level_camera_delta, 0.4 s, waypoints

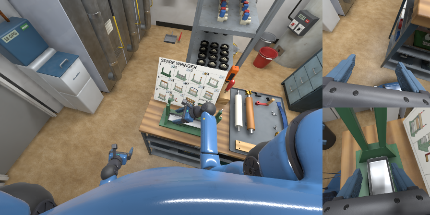R 97 753 380, -64 74 19, 28 0 96, 68. L -239 860 202, 2 74 67, 99 8 -11, 94. Base. Camera 1682, 0 86 51, 100 0 0

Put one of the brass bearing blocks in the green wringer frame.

R485404412503502501500 L500500500 B500500500
